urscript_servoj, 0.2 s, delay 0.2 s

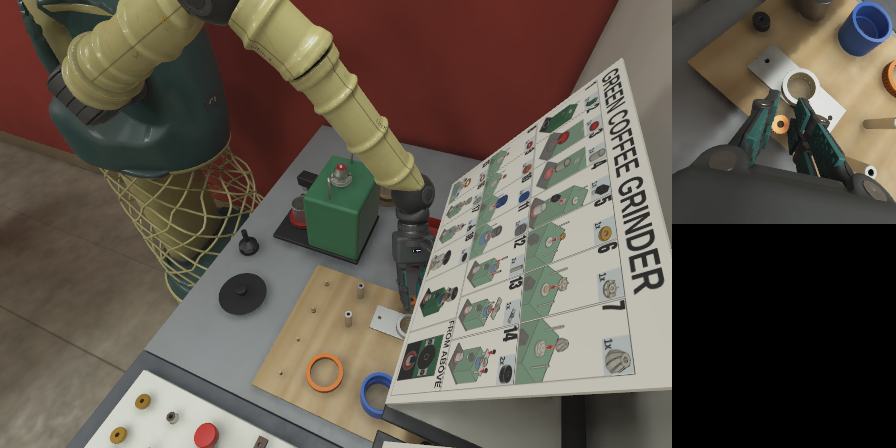R joints 124 5 10 90 -73 -44 124, 877 -297 808, 25 -51 -83, -90 -44 0, 22. Torso joints 559. Camera 879 -715 1491, -26 61 -75, 93 37 -2
servoj([2.1658, 0.0899, 0.1793, 1.5760, -1.2736, -0.7700, 2.1634])
rq_move(205)
set_torso([0.559])

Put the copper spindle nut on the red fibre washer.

servoj([2.2651, 0.1059, 0.2033, 1.6579, -1.2933, -0.7705, 2.1139])
rq_move(227)
